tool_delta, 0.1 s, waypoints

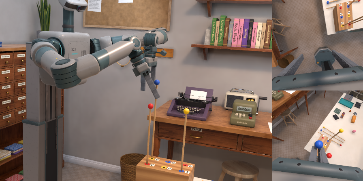R 109 286 1419, 50 87 3, 7 0 -100, 7. L 81 302 1726, 0 100 0, -41 0 -91, 128. Camera 705, 1 19 98, 100 -5 0

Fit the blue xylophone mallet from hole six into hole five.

R543515496500500500493 L500500500500500500500
